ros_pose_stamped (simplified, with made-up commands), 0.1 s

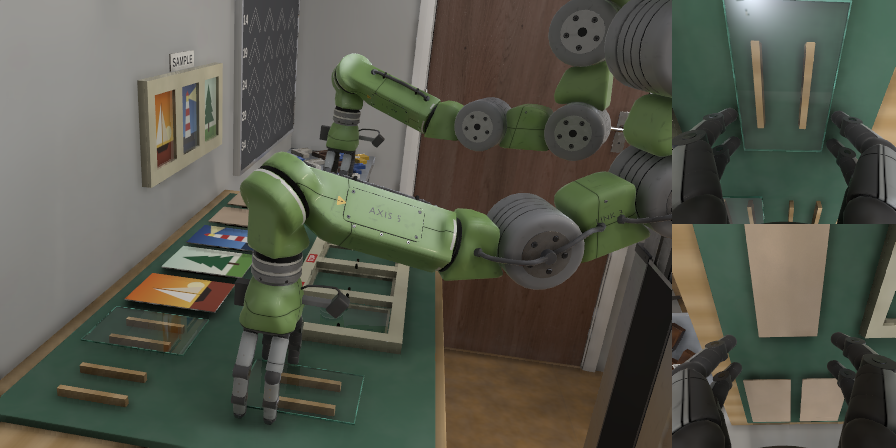R 522 -369 96, 7 0 -100, 0 100 0, 106, tips 18 -61 147, 18 61 147, -18 61 147, -18 -61 147. L 503 301 32, 3 0 -100, 1 100 0, 105, tips 18 61 147, 18 -61 147, -18 -61 146, -18 61 146. Base. Camera 352 924 489, 12 -93 -35, -99 -15 7
right_pose: {position: {x: 0.5220, y: -0.3690, z: 0.0960}, orientation: {x: 0.000, y: 0.999, z: 0.001, w: 0.034}}
right_gripper: {position: 0.1058}
right_thumb: {thumb_x: 0.0184, thumb_y: -0.0609, thumb_z: 0.1466}
right_index: {index_x: 0.0184, index_y: 0.0609, index_z: 0.1469}
right_middle: {middle_x: -0.0184, middle_y: 0.0609, middle_z: 0.1469}
right_ring: {ring_x: -0.0184, ring_y: -0.0609, ring_z: 0.1469}
left_pose: {position: {x: 0.5029, y: 0.3009, z: 0.0324}, orientation: {x: 0.004, y: 1.000, z: 0.000, w: 0.015}}
left_gripper: {position: 0.1053}
left_thumb: {thumb_x: 0.0184, thumb_y: 0.0608, thumb_z: 0.1468}
left_index: {index_x: 0.0184, index_y: -0.0606, index_z: 0.1471}
left_middle: {middle_x: -0.0184, middle_y: -0.0612, middle_z: 0.1464}
left_ring: {ring_x: -0.0184, ring_y: 0.0609, ring_z: 0.1463}
base: {forward: 0.0000, left: 0.0000, turn_left: 0.000}

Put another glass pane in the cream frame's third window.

right_pose: {position: {x: 0.5220, y: -0.3689, z: 0.0960}, orientation: {x: 0.000, y: 0.999, z: 0.001, w: 0.034}}
right_gripper: {position: 0.1063}
right_thumb: {thumb_x: 0.0184, thumb_y: -0.0606, thumb_z: 0.1466}
right_index: {index_x: 0.0184, index_y: 0.0613, index_z: 0.1469}
right_middle: {middle_x: -0.0184, middle_y: 0.0613, middle_z: 0.1469}
right_ring: {ring_x: -0.0184, ring_y: -0.0612, ring_z: 0.1469}
left_pose: {position: {x: 0.5027, y: 0.3007, z: 0.0287}, orientation: {x: 0.004, y: 1.000, z: 0.001, w: 0.016}}
left_gripper: {position: 0.1056}
left_thumb: {thumb_x: 0.0184, thumb_y: 0.0603, thumb_z: 0.1468}
left_index: {index_x: 0.0184, index_y: -0.0601, index_z: 0.1469}
left_middle: {middle_x: -0.0184, middle_y: -0.0613, middle_z: 0.1463}
left_ring: {ring_x: -0.0184, ring_y: 0.0610, ring_z: 0.1462}
base: {forward: 0.0001, left: -0.0001, turn_left: 0.000}
